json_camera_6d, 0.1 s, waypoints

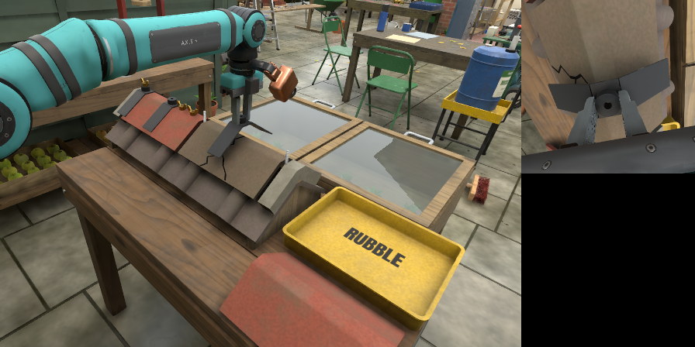R -52 -151 904, -6 84 55, 66 -38 65, 29. Base. Camera 618, 6 -83 -55
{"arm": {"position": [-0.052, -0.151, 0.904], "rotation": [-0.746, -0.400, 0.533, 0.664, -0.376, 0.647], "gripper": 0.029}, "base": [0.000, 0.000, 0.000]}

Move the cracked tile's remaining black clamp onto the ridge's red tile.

{"arm": {"position": [-0.122, -0.187, 0.952], "rotation": [-0.745, -0.405, 0.529, 0.664, -0.380, 0.644], "gripper": 0.000}, "base": [0.000, 0.000, 0.000]}
